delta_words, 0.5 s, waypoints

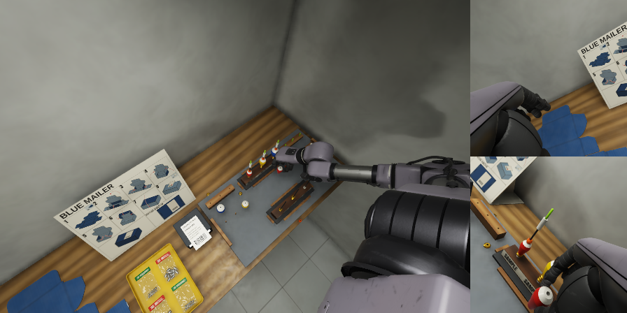R 194 832 418, -2 100 0, -85 -2 53, 10, tips 15 29 124, 22 63 126, 5 44 66, -12 42 59, -27 39 54. L -434 592 -174, 0 100 0, 81 0 -58, 96, tips 15 12 123, 26 -105 124, 5 -106 125, -16 -106 122, -40 -102 103. Base. Head -54 60. Camera 987, 0 87 50, 100 0 0

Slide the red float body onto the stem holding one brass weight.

R left 30 up 50 near 80 cw 19 close 10t501507498i500493498m500500500r500499501l500500500 L left 1t500500500i500500500m500500500 B500500500
